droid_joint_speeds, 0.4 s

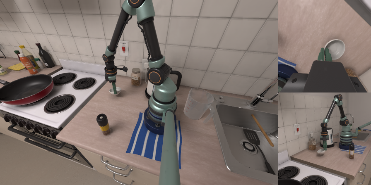R joints 16 16 129 35 -45, 311 -90 70, 0 0 -100, 49 -87 0, 3. Camera 5 379 516, 22 -73 -64, -96 -29 0

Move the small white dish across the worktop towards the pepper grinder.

[-0.57, 0.13, -0.27, 0.13, 0.18, 1.00]
